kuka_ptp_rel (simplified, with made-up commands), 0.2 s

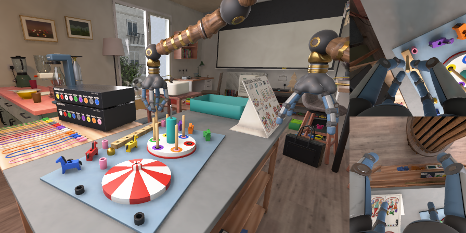R joints 50 -19 -74 118 -20 -111 -75, 408 11 130, 0 0 -100, 0 100 0, 195, tips 0 -110 179, 109 0 179, 0 109 179, -109 0 179. L joints 2 66 97 55 -74 -72 17, 706 625 114, 0 0 -100, -18 -98 0, 28, tips 0 23 179, 24 0 179, 0 -24 179, -24 0 178. Torso joints 548. Base. Camera -259 548 346, 96 -3 -28, -3 -100 0

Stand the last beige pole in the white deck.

R: PTP_REL {A1 -0.03, A2 -0.01, A3 0.05, A4 0.02, A5 0.01, A6 0.00, A7 -0.02}
L: PTP_REL {A1 0.32, A2 -0.54, A3 -0.09, A4 -0.91, A5 0.24, A6 0.48, A7 0.46}
L: GRIP(28.0)
